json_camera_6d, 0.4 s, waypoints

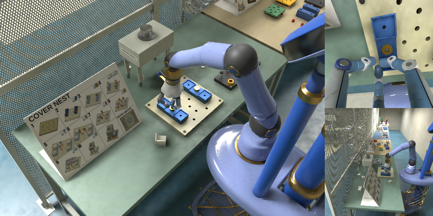R 39 -10 1387, -2 66 75, 99 -8 9, 6, tips 0 -15 142, 8 5 140, -8 5 140. Base. Camera 1146, 0 -65 -76
{"arm": {"position": [0.039, -0.010, 1.387], "rotation": [-0.117, -0.749, 0.652, 0.993, -0.076, 0.090], "gripper": 0.006, "thumb": [0.000, -0.015, 0.142], "index": [0.008, 0.005, 0.140], "middle": [-0.008, 0.005, 0.140]}, "base": [0.000, 0.000, 0.000]}

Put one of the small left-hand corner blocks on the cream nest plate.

{"arm": {"position": [0.018, 0.034, 1.349], "rotation": [-0.750, -0.500, 0.433, 0.661, -0.561, 0.498], "gripper": 0.035, "thumb": [0.000, -0.025, 0.147], "index": [0.022, 0.013, 0.147], "middle": [-0.022, 0.013, 0.147]}, "base": [0.000, 0.000, 0.000]}
